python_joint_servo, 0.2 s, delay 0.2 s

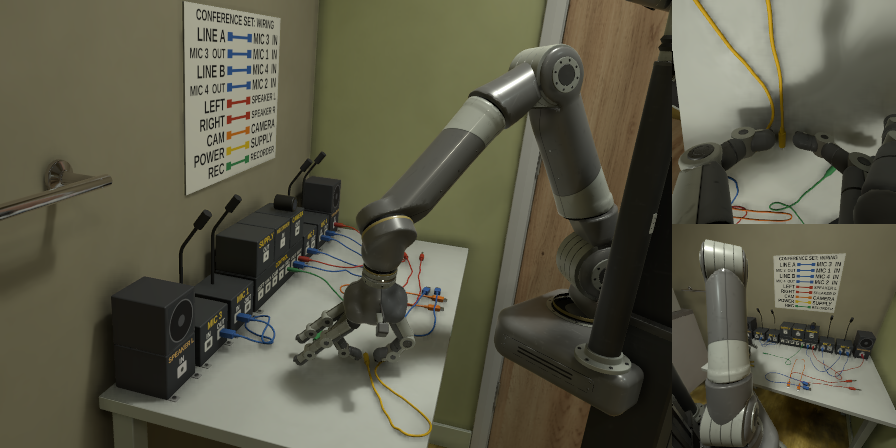R joints -53 21 22 117 -39 57 21, 244 420 21, 15 -9 -98, 60 80 2, 20, tips 0 -23 158, 30 125 157, 0 21 160, -30 125 157. Torso joints 563. Camera -430 1059 574, 74 -60 -30, -61 -79 7
arm.servo_j([-0.922, 0.362, 0.389, 2.037, -0.673, 1.002, 0.374])
arm.gripper.move(0.020)
arm.move_thumb(0.000, -0.023, 0.158)
arm.move_index(0.030, 0.125, 0.157)
arm.move_middle(0.000, 0.021, 0.160)
arm.move_ring(-0.030, 0.125, 0.157)
torso.move(0.563)

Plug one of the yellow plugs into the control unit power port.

arm.servo_j([-0.931, 0.395, 0.379, 2.047, -0.686, 0.955, 0.415])
